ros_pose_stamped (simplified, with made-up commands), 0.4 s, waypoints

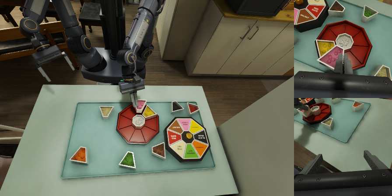R 340 -231 912, 58 45 -68, 56 -82 -7, 110. L 497 133 874, 56 17 -81, 30 -96 0, 2. Base. Camera 841 103 1479, -53 13 -84, 7 99 10
right_pose: {position: {x: 0.3397, y: -0.2312, z: 0.9116}, orientation: {x: -0.879, y: -0.258, z: -0.372, w: 0.150}}
right_gripper: {position: 0.1100}
left_pose: {position: {x: 0.4968, y: 0.1331, z: 0.8744}, orientation: {x: -0.940, y: -0.143, z: -0.307, w: 0.045}}
left_gripper: {position: 0.0016}
base: {forward: 0.0000, left: 0.0000, turn_left: 0.000}

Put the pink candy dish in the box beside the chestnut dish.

right_pose: {position: {x: 0.3397, y: -0.2312, z: 0.9116}, orientation: {x: -0.879, y: -0.258, z: -0.372, w: 0.149}}
left_pose: {position: {x: 0.4980, y: 0.1335, z: 0.8411}, orientation: {x: -0.941, y: -0.143, z: -0.303, w: 0.047}}
left_gripper: {position: 0.0000}
base: {forward: -0.0001, left: -0.0001, turn_left: 0.000}
